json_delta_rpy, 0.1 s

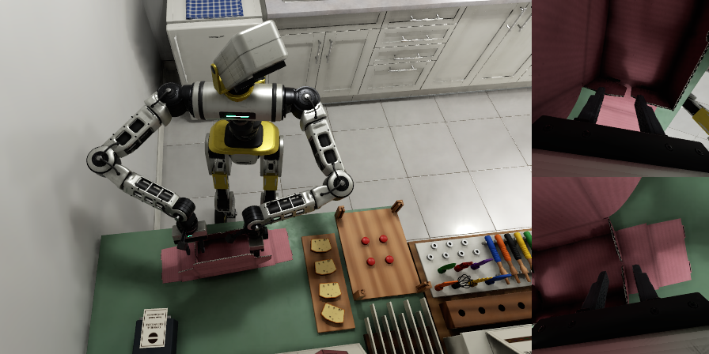R 467 -146 71, 33 7 -94, 21 -98 0, 40. L 450 67 71, 13 2 -99, -97 -20 -13, 49. Base. Camera 833 101 1266, -49 0 -87, -3 100 1

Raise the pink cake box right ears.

{"right": {"position": {"x": 4.3, "y": 0.8, "z": -12.5}, "rotation": {"roll": 0.0, "pitch": 0.0, "yaw": 0.3}}}
